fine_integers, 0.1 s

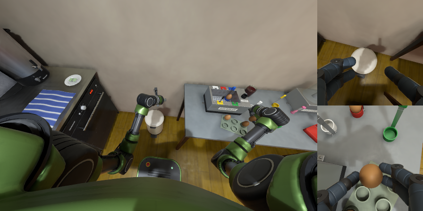R 504 -622 123, 13 -42 -90, -96 -29 0, 30, tips 0 -24 145, 12 22 147, -12 24 147. L 567 77 129, 55 10 -83, 18 -98 0, 46, tips 0 32 145, 12 -31 146, -12 -31 146. Base. Camera 102 7 808, 52 7 -85, 12 -99 0
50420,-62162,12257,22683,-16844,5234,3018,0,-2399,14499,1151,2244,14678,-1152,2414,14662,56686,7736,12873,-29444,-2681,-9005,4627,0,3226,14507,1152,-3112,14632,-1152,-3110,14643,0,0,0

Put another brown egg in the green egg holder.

49029,-68913,11276,22008,-17567,5054,1575,0,-1468,14253,1152,1429,14458,-1152,1590,14454,56684,7714,12877,-29440,-2683,-9004,4624,0,3241,14506,1151,-3128,14629,-1152,-3133,14639,0,-3,2
